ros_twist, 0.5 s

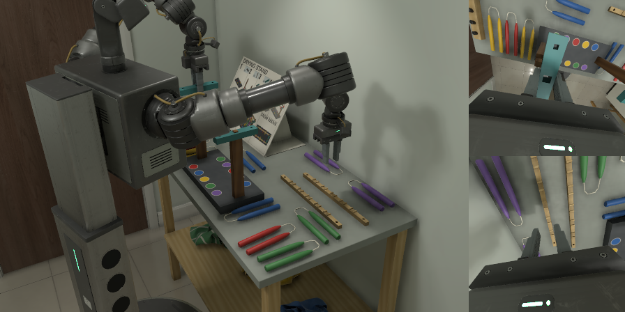R 558 -360 141, 0 0 -100, -95 30 0, 28. L 403 93 315, 0 0 -100, -29 -96 0, 27. Base. Camera -570 -1146 904, 59 65 -48, 72 -69 -4

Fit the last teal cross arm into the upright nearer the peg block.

right_twist: {linear: {x: 0.000, y: 0.000, z: 0.000}, angular: {x: 0.00, y: 0.00, z: 0.00}}
right_gripper: {position: 0.028}
left_twist: {linear: {x: 0.000, y: 0.001, z: -0.040}, angular: {x: 0.00, y: 0.00, z: 0.00}}
left_gripper: {position: 0.000}
cmd_vel: {linear: {x: 0.000, y: 0.000}, angular: {z: 0.000}}
